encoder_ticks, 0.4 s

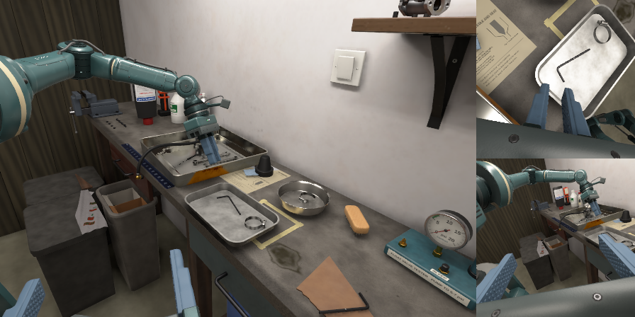R joints 31 28 -20 104 -58 83 -59, 385 -59 235, -31 95 -7, 95 31 3, 110. L joints 7 96 -19 96 115 -56 158, 435 473 113, 36 -31 -88, -35 -92 18, 18. Torso joints 458. Camera 497 -241 445, 1 91 -42, 100 0 3
2405,2371,1821,3229,1388,2994,1374,110,2131,3138,1828,3140,3351,1416,3840,18,458

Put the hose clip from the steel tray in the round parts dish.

2405,2371,1821,3229,1388,2995,1375,110,2217,2921,1912,3175,3103,1243,3899,18,457
